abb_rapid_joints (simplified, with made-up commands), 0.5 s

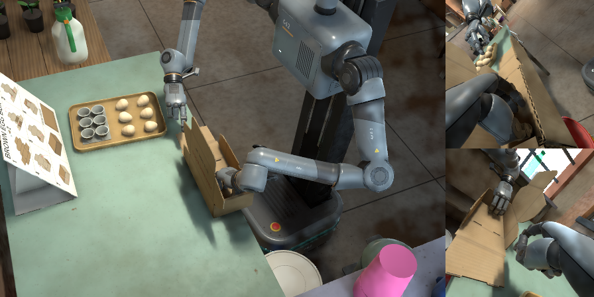R joints 43 81 -84 113 4 15 52, 477 -140 847, 18 35 -92, 37 84 39, 0, tips 36 77 94, 29 110 121, 6 40 66, -13 37 61. L joints 7 50 -24 118 75 -68 -57, 457 171 800, 14 -2 -99, -2 100 -2, 31, tips 17 -23 124, 26 -70 125, 6 -70 125, -15 -71 121. Torso joints 645. Base. Camera 962 914 2080, -35 -54 -76, -87 49 4
T_ROB_R: MoveAbsJ [42.9,81.3,-84.4,113.3,4.3,15.3,52.4], v10, fine, tool0;
T_ROB_R: g_MoveTo 0.0;
T_ROB_R: Set_thumb [35.6,77.2,94.5];
T_ROB_R: Set_index [29.5,109.8,120.6];
T_ROB_R: Set_middle [5.6,40.2,66.0];
T_ROB_R: Set_ring [-12.9,37.2,61.5];
T_ROB_L: MoveAbsJ [7.3,49.6,-24.1,117.6,74.7,-67.8,-56.8], v10, fine, tool0;
T_ROB_L: g_MoveTo 30.6;
T_ROB_L: Set_thumb [16.6,-23.0,123.8];
T_ROB_L: Set_index [25.6,-70.0,124.9];
T_ROB_L: Set_middle [5.6,-70.3,124.8];
T_ROB_L: Set_ring [-14.7,-71.1,121.2];
Set_torso [644.7];
Set_base [0.0,0.0,0.0];

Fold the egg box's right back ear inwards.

T_ROB_R: MoveAbsJ [41.7,66.4,-83.2,100.0,6.3,14.3,49.5], v200, fine, tool0;
T_ROB_R: Set_thumb [35.5,77.5,94.3];
T_ROB_R: Set_index [29.8,110.1,120.6];
T_ROB_R: Set_middle [5.6,39.9,64.2];
T_ROB_R: Set_ring [-12.8,37.6,59.4];
T_ROB_L: MoveAbsJ [7.0,48.7,-25.3,115.7,74.1,-66.9,-58.1], v20, fine, tool0;
T_ROB_L: g_MoveTo 29.3;
T_ROB_L: Set_thumb [19.5,-28.4,123.5];
T_ROB_L: Set_index [26.6,-78.3,126.1];
T_ROB_L: Set_middle [5.6,-71.1,125.0];
T_ROB_L: Set_ring [-14.9,-71.0,121.2];
Set_torso [643.4];
Set_base [-0.1,0.0,0.0];
